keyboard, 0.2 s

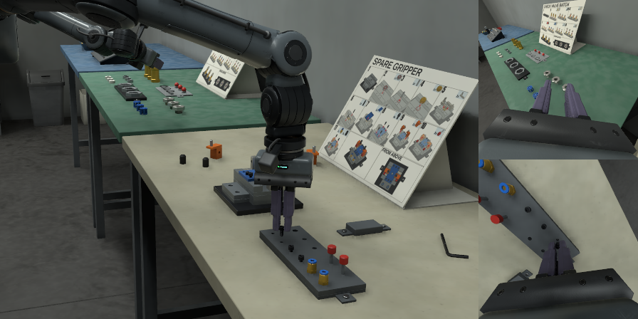R 82 405 1000, 1 100 0, -98 1 18, 8. L -266 264 1989, 30 38 87, 85 32 -43, 29. Base. Camera 455, 0 28 96, 100 -2 0

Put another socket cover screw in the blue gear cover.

R> r27 w20 q4 x8
